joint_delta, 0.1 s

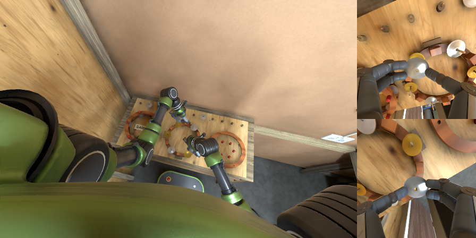R joints -36 -19 114 17 -58 152, 324 -12 95, 0 -1 -100, -50 -86 1, 31, tips 0 -24 129, 12 24 131, -12 24 130. L joints -5 10 82 39 -103 77, 500 113 89, 0 0 -100, -40 -92 0, 31, tips 0 24 129, 12 -24 130, -12 -24 130. Torso joints 816. Base. Camera 93 15 941, 43 11 -90, 24 -97 0

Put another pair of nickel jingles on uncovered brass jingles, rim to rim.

R435485479455557583485t500503499i500497499m500497499 L498491485492508479498t500499500i500501500m500502500 B500500500
